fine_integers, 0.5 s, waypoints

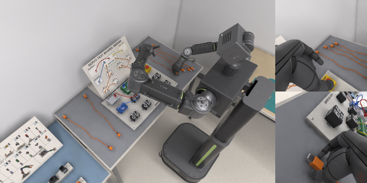R 429 -234 795, 9 -1 -100, 5 100 0, 17, tips 13 19 104, 13 60 105, 5 37 63, -8 34 55, -18 33 50. L 554 -62 1073, -20 -38 -90, -88 47 0, 22, tips 13 -15 105, 13 -64 105, 5 -36 63, -8 -34 55, -17 -32 50. Base. Camera -21 725 2067, 37 -40 -84, -75 -66 -2
42898,-23368,79464,801,30497,-62,1701,1254,1861,10440,1263,5985,10521,531,3658,6260,-831,3395,5547,-1755,3315,4993,55427,-6173,107337,14125,-23550,3142,2211,1289,-1522,10455,1284,-6356,10514,513,-3629,6262,-801,-3358,5520,-1748,-3242,5039,0,0,0

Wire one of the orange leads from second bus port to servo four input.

42907,-23372,79474,801,30497,-64,531,1262,2659,10442,1271,5095,10532,449,3665,6225,-837,3419,5585,-1810,3319,4969,55433,-6173,107331,14125,-23555,3152,2235,1252,-1446,10432,1283,-6339,10511,510,-3629,6252,-813,-3363,5436,-1726,-3243,5055,3,-16,1
